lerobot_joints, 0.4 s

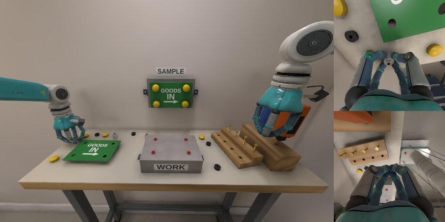R joints 69 65 -77 109 -95 77 104, 430 -283 160, 0 0 -100, -70 72 0, 1, tips 0 -7 123, 7 0 124, 0 7 124, -7 0 124. L joints 59 41 -71 38 -93 68 -145, 568 415 18, 1 -1 -100, -88 -48 0, 16, tips 0 14 123, 15 0 123, 0 -16 123, -14 0 122. Torso joints 571. Base. Head 0 25. Camera 168 0 348, 91 0 -42, 0 -100 0
{"right_j1.pos": 69.0, "right_j2.pos": 65.2, "right_j3.pos": -76.7, "right_j4.pos": 108.6, "right_j5.pos": -94.9, "right_j6.pos": 77.4, "right_j7.pos": 103.6, "right_grip.pos": 1, "right_thumb_x.pos": 0.0, "right_thumb_y.pos": -7.2, "right_thumb_z.pos": 122.7, "right_index_x.pos": 7.4, "right_index_y.pos": 0.0, "right_index_z.pos": 123.5, "right_middle_x.pos": 0.0, "right_middle_y.pos": 7.0, "right_middle_z.pos": 123.5, "right_ring_x.pos": -7.3, "right_ring_y.pos": 0.0, "right_ring_z.pos": 123.8, "left_j1.pos": 59.3, "left_j2.pos": 41.3, "left_j3.pos": -71.4, "left_j4.pos": 38.2, "left_j5.pos": -93.2, "left_j6.pos": 67.7, "left_j7.pos": -144.8, "left_grip.pos": 13, "left_thumb_x.pos": 0.0, "left_thumb_y.pos": 13.6, "left_thumb_z.pos": 123.1, "left_index_x.pos": 15.3, "left_index_y.pos": 0.0, "left_index_z.pos": 122.5, "left_middle_x.pos": 0.0, "left_middle_y.pos": -15.9, "left_middle_z.pos": 123.1, "left_ring_x.pos": -14.5, "left_ring_y.pos": 0.0, "left_ring_z.pos": 122.2, "t1.pos": 570.6, "forward.pos": 0.0, "left.pos": 0.0, "turn_left.pos": 0.0, "pan.pos": 0.0, "tilt.pos": 25.0}

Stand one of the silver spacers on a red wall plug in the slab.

{"right_j1.pos": 69.0, "right_j2.pos": 65.2, "right_j3.pos": -76.7, "right_j4.pos": 108.6, "right_j5.pos": -95.0, "right_j6.pos": 77.4, "right_j7.pos": 103.6, "right_grip.pos": 0, "right_thumb_x.pos": 0.0, "right_thumb_y.pos": -3.9, "right_thumb_z.pos": 120.8, "right_index_x.pos": 1.2, "right_index_y.pos": 0.0, "right_index_z.pos": 120.3, "right_middle_x.pos": 0.0, "right_middle_y.pos": 2.0, "right_middle_z.pos": 120.5, "right_ring_x.pos": -1.8, "right_ring_y.pos": 0.0, "right_ring_z.pos": 120.8, "left_j1.pos": 59.5, "left_j2.pos": 42.1, "left_j3.pos": -71.4, "left_j4.pos": 39.6, "left_j5.pos": -93.2, "left_j6.pos": 68.0, "left_j7.pos": -144.1, "left_grip.pos": 1, "left_thumb_x.pos": 0.0, "left_thumb_y.pos": 6.9, "left_thumb_z.pos": 120.0, "left_index_x.pos": 7.6, "left_index_y.pos": 0.0, "left_index_z.pos": 118.8, "left_middle_x.pos": 0.0, "left_middle_y.pos": -6.6, "left_middle_z.pos": 119.0, "left_ring_x.pos": -8.1, "left_ring_y.pos": 0.0, "left_ring_z.pos": 119.2, "t1.pos": 570.6, "forward.pos": 0.0, "left.pos": 0.0, "turn_left.pos": 0.0, "pan.pos": -0.1, "tilt.pos": 25.0}
